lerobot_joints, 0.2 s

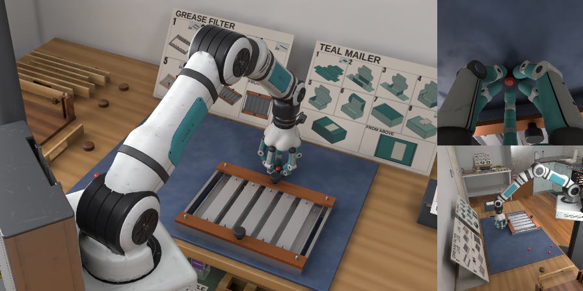R joints -26 52 78 0 49 149, 632 279 827, 0 0 -100, -54 -84 0, 27, tips 0 -22 147, 20 -7 146, 13 17 146, -12 17 146, -20 -7 146. Torso joints 663. Base. Camera -183 -720 1833, 42 69 -59, 87 -50 4
{"j1.pos": -26.0, "j2.pos": 52.3, "j3.pos": 78.5, "j4.pos": -0.1, "j5.pos": 49.2, "j6.pos": 148.9, "grip.pos": 17, "thumb_x.pos": 0.0, "thumb_y.pos": -21.8, "thumb_z.pos": 146.6, "index_x.pos": 20.3, "index_y.pos": -6.7, "index_z.pos": 145.9, "middle_x.pos": 12.6, "middle_y.pos": 17.2, "middle_z.pos": 146.0, "ring_x.pos": -12.3, "ring_y.pos": 17.1, "ring_z.pos": 145.6, "little_x.pos": -19.9, "little_y.pos": -6.5, "little_z.pos": 145.8, "t1.pos": 663.1, "forward.pos": 0.0, "left.pos": 0.0, "turn_left.pos": 0.0}

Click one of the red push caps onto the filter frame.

{"j1.pos": -26.0, "j2.pos": 52.4, "j3.pos": 78.2, "j4.pos": -0.1, "j5.pos": 49.4, "j6.pos": 148.9, "grip.pos": 19, "thumb_x.pos": 0.0, "thumb_y.pos": -22.6, "thumb_z.pos": 147.1, "index_x.pos": 21.9, "index_y.pos": -7.3, "index_z.pos": 146.5, "middle_x.pos": 13.8, "middle_y.pos": 19.1, "middle_z.pos": 146.8, "ring_x.pos": -13.4, "ring_y.pos": 18.3, "ring_z.pos": 146.3, "little_x.pos": -21.6, "little_y.pos": -7.2, "little_z.pos": 146.5, "t1.pos": 663.2, "forward.pos": 0.0, "left.pos": -0.1, "turn_left.pos": 0.0}
